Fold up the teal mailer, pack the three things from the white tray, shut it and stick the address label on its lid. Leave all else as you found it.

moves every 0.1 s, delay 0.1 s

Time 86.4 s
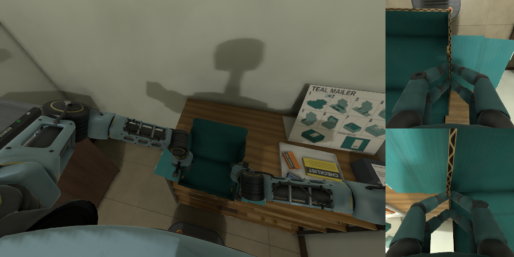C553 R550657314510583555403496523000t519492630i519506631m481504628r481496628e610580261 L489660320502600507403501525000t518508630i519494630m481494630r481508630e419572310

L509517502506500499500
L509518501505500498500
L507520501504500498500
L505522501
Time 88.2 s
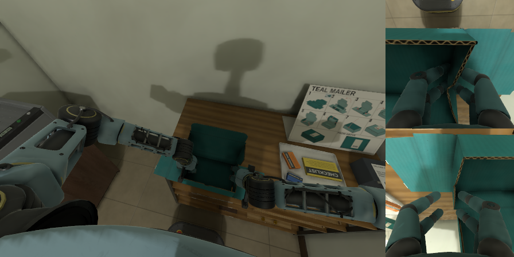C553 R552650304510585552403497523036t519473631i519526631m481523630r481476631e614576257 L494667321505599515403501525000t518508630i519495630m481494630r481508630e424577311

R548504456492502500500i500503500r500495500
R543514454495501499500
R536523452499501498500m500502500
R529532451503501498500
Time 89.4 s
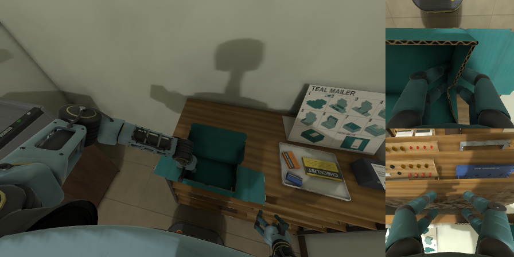C553 R579681270517572568403500525046t519469631i519531631m481531631r481469631e620583230 L494667321505599516403501525000t518508630i519495630m481494630r481508630e424577311

R508505528505500499500
R507488523
R506472516501499501500
R502460510500495504500
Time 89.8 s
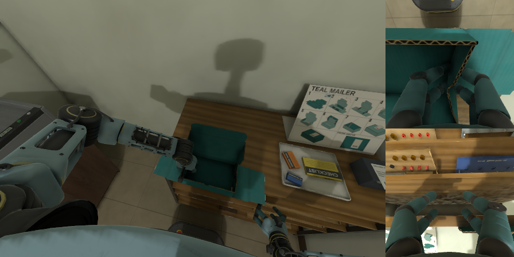C553 R581681278518567572403500525046t519469631i519531631m481531631r481469631e618586232 L494667321505599516403501525000t518508630i519495630m481494630r481508630e424577311

R498455507501490508500
R492454508502486512500
R486455509503485514500
R478459511503485515500
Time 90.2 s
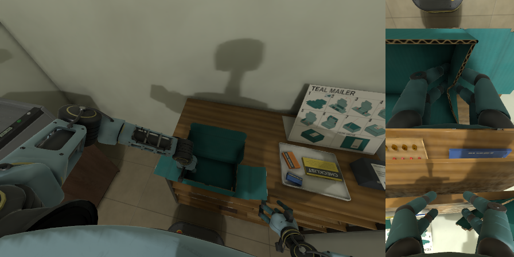C553 R580667281503568573401490514046t519469631i519531631m481531631r481469631e624574225 L494667321505599516403501525000t518508630i519495630m481494630r481508630e424577311

R473463512502486514500
R470469512497490511500
R470473511491494509500
R470478509485497508500
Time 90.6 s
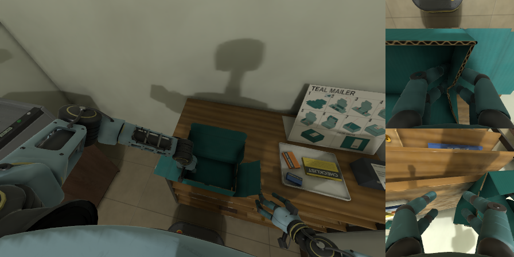C553 R571655284483567572403476500046t519469631i519531631m481530631r481469631e626564217 L494667321505599516403501525000t518508630i519495630m481494630r481508630e424577311

R471481508481499507500m500502500
R471484507478500506500
R471486506477501503500
R473488505476502499500m500502501e500503543
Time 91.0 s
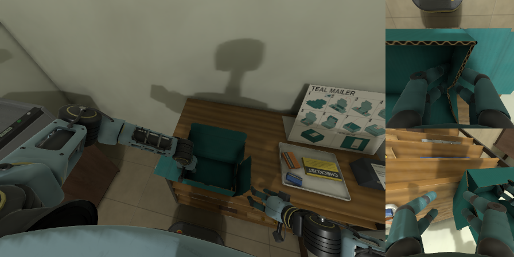C553 R562649286477580556405469506046t519469631i519531631m481531631r481469631e627562219 L494667321505599516403501525000t518508630i519494630m481494630r481508630e424577311

R475490504476503496500e497504552
R479491504476503494500
R482493503477503493500
R482494504477503493500m500501500
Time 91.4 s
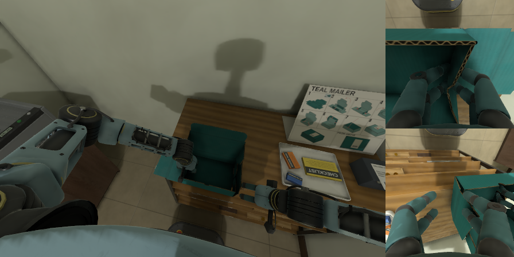C553 R554645287482593533405476517046t519469631i519531631m481531632r481469631e626564234 L494668321505599516403501525000t518508630i519494630m481494630r481508630e424577311

R480496505476502494500
R478500507476501498500
R476504510475500501500m500511501
R476510512475500503500m500519503
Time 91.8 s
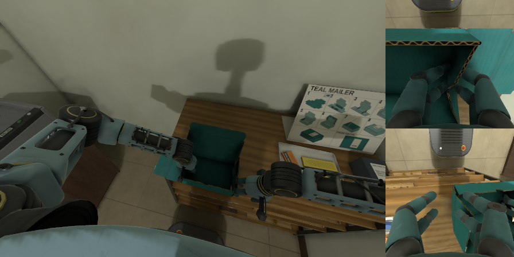C552 R548644287487599508404485524046t519469631i519531631m481515628r481469631e620564251 L493668322504599516403500525000t518509630i519495630m481494630r481508630e423577312

R478512514477499504500m500525504
R488509518483500504500m500520502
R497506523m500521502
R502504525500500500500m500516501
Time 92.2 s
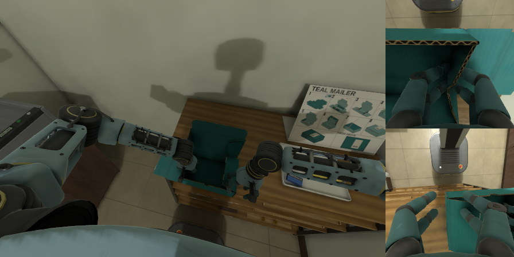C553 R543647291482597484405487527046t519469631i519531631m481531631r481469631e615566262 L494668321505599515403501525000t518508630i519494630m481494630r481508630e424577311

R504504524507500498500
R504505521515500495500m500506500e499496503 L498503500
R503506517518500494500m500501500 L498499500
R502504511515500495500m500498500 L499498499
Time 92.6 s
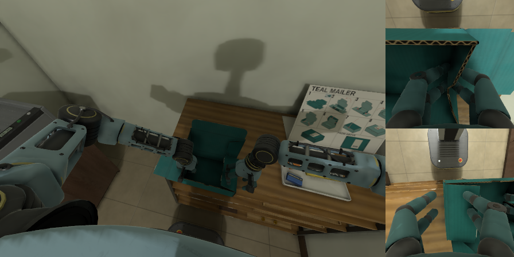C553 R544648299484599493404487526046t519469631i519531631m481542631r481469631e612566264 L494667321505599515403501525000t518508630i519494630m481494630r481508630e424577311

R500502505m500495500
Rm500493500
Rm500493500
Rm500492500
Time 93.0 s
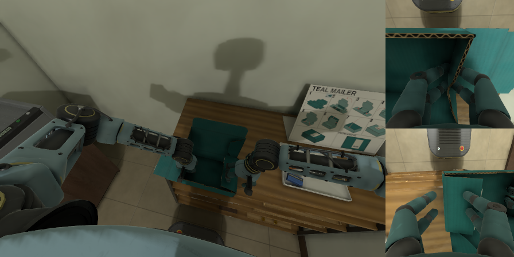C553 R545648301487599503404487525046t519469631i519531631m481538631r481469631e613566263 L493666320505599515403501525000t518509630i519495630m481494630r481508631e423576310

R500502499m500493500
R499507500501500500500m500493500
R497514501503500500500
R496519501504499499500m500496500
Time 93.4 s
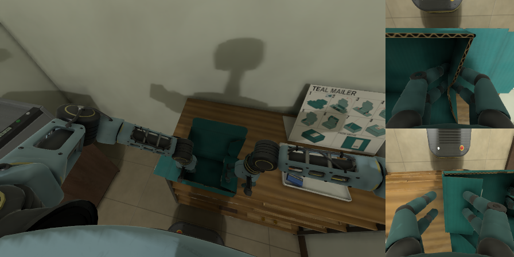C553 R544649301487599504404486525046t519469631i519531631m481532631r481469631e613566263 L493666320505599515403501525000t518509630i519495630m481494630r481508631e423576310

R495521501505499499500t500506499i500495500m500493499r500505500
R494521501504500497500
R494521501503500495500t500505500i500495500m500495500
R496521500501501494500t500504500i500495500m500496500r500505500 L500501499500500500500
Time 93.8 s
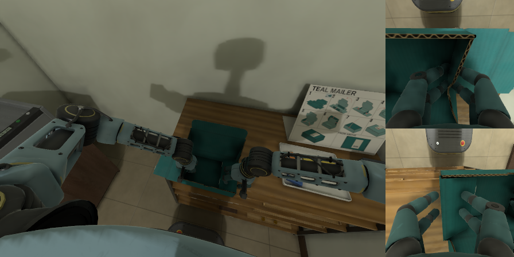C553 R543656302489599509404487524037t519474631i519528631m481525631r481472631e611570265 L493666320505599515403501525000t518509630i519495630m481494630r481509631e423576310

R499519499500500494500t500499500i500501500m500501500r500505500
R502516498499501494500t500506499i500493499m500493499r500508499
R502511498499500494500m500493498r500508498
R503506498498501494500r500506498
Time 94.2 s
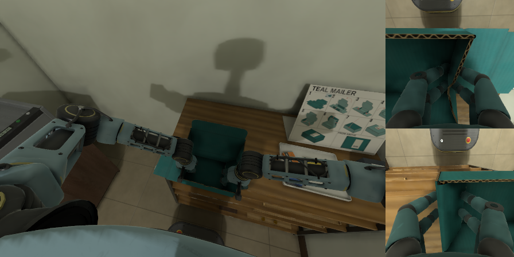C553 R543662302496600508403494524033t519476631i519525630m481522630r481476631e607573268 L493666320504599515403500525000t518509630i519495630m481494630r481508631e423576310

R503502499498500495500t500504498i500494498m500494498r500506498
R503500499499500496500t500504498i500494498m500494498r500507498
R504498498t500507498i500491498m500490498r500510498
R504497498t500507499i500490498m500489498r500510498
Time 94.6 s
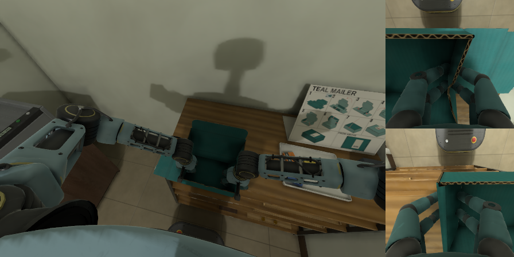C553 R544663301502600507403500524024t519480629i519520629m481519629r481480629e605574269 L493666320504599515403500525000t518509630i519495630m481494630r481508631e424576310

R504497498t500507499i500490497m500489497r500510497
Rt500506499i500490497m500488496r500511497
Rt500507498i500489496m500487495r500512496
R501499499t500507498i500488496m500486495r500513496
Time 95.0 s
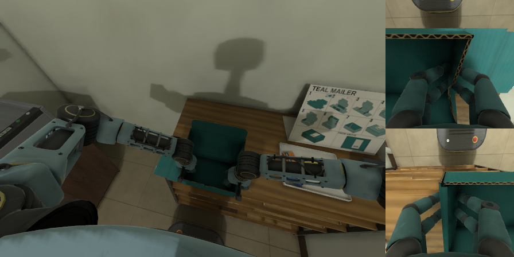C553 R545662301502600507403500524018t519483629i519517629m481516630r481483629e606573269 L493666320505599515403500525000t518508630i519494630m481494630r481508631e423576310

Rt500508497i500486495m500485494r500514495
R500499499i500485494m500484493r500515494
R500499499t500509497i500484494m500482493r500516494
R501498499t500510496i500483493m500481492r500517493
R501497499t500511496i500482492m500480491r500518492
R502496499i500481491m500479490r500519491
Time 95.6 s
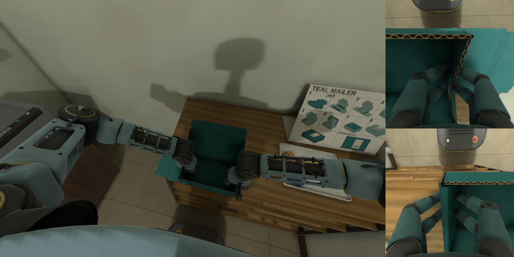C553 R545662301502600507403500524017t519484629i519516629m481515629r481483630e606573269 L493666320505599515403501525000t518508630i519494630m481494630r481508631e423576310

Rt500512495i500480491m500478490r500520491
R502497498i500479490m500477488r500521490
Rt500513495i500478490m500476488r500522490
Rt500514494i500477489m500475487r500523489
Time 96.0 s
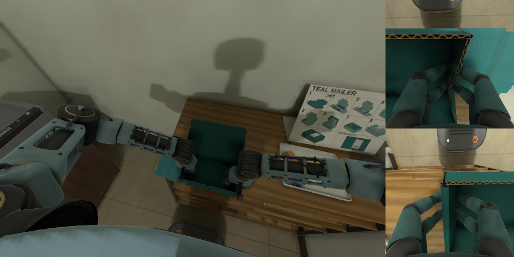C553 R545661301502600507403500524014t519485629i519515629m481514629r481485629e606572268 L494666320505599515403501525000t518508630i519494630m481494630r481508631e423576310

R500500499
Rt500512494r500522488
Rt500515494i500480490m500477488r500525487
Ri500479489m500476487r500526486
R499502500t500512496i500483492m500480490r500522489
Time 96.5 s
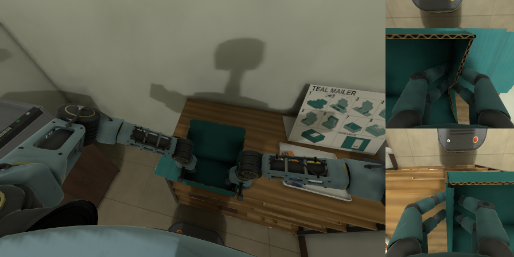C553 R546661301502600507403500524003t519489628i519509627m481508627r481489628e606572268 L493666320505599516403500525000t518508630i519494630m481494630r481508631e423576310

R499505500t500509497i500488495m500484492r500517492
R499507499t500507497i500491496m500488494r500514493
R499508499t500506498i500494498m500490496r500512495
R499508500t500505499i500496499m500492497r500510496
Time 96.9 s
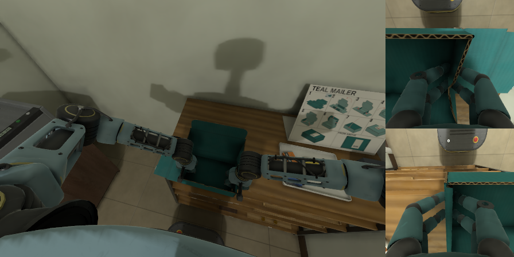C553 R546663301502600507403500524004t519488629i519509628m481508628r481488629e606573268 L493666320504599515403500525000t518508630i519494630m481494630r481508631e423576310

R499508500t500504499i500497499m500493497r500509496e496501503
Ri500497499m500494498r500508497
Rt500503499i500498499m500495498r500507497
Rr500507498
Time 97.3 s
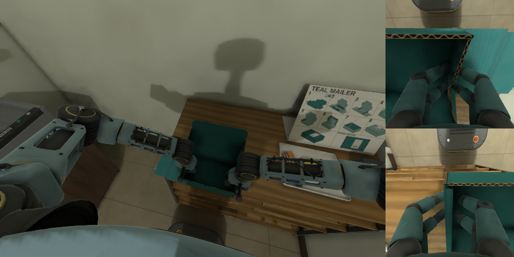C553 R546665301502600507403500524005t519488629i519510628m481509628r481488629e605574269 L493667321504599516403500525000t518508630i519494630m481494630r481508631e423577310

Ri500499499
Rm500496498r500506498
Rt500502500i500499500m500497499r500505499 Lt500487494i500517491m500518490r500480490
R499501500t500501500i500499500m500499500r500502500 Lt500479488i500528482m500529481r500469480
R499499500t500499500i500501500m500501500r500499500 Lt500474484i500534474m500535473r500463472
R499498499t500497500i500503500m500503500r500497500 Li500535473m500536472
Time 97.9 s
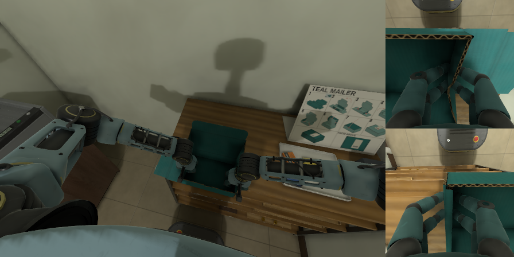C553 R546665301502600507403500524007t519487630i519510628m481509629r481487629e605574269 L493667320504599515403500525000t518508630i519495630m481494630r481508630e423577310

R499494499t500495499i500505500m500505500r500495499 Lt501475484
R499480499t500489501i500511502m500513502r500489501
R499464499i500511502m500512502r500490501
R498457500499500500500i500509502m500510502r500493502
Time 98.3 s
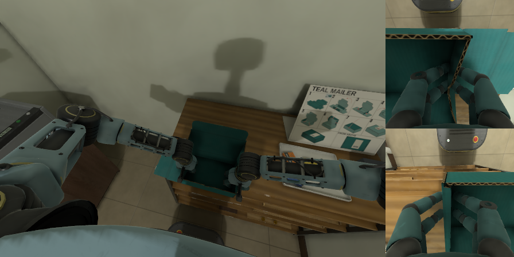C553 R545663301502600507403500524017t519481629i519515629m481515629r481482629e606573269 L493667320504599515403500525000t518507630i519495630m481495630r481507630e424577310

R494459501498500501500i500506501m500506501
R487473503495500501500
R480487505493500502500
R482501505
